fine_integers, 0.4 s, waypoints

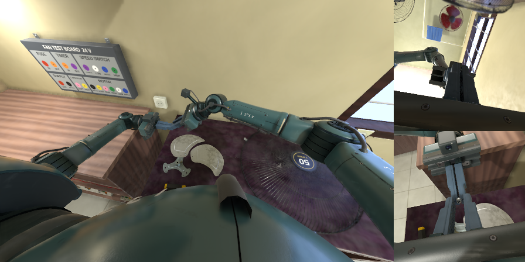R 474 184 989, -1 77 -64, 100 1 0, 15. L 474 206 971, 2 -100 1, 100 2 0, 2. Base. Head 11 49. Camera 106 16 1394, 65 13 -75, 20 -98 0
47423,18447,98870,-16879,-17023,-7970,1491,47358,20629,97064,11903,12147,-12049,203,0,0,0,2005,8496

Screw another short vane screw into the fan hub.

47377,18412,98877,-16961,-16973,-7948,691,47349,20628,97051,11903,12152,-12050,3,-8,1,1,2012,8468
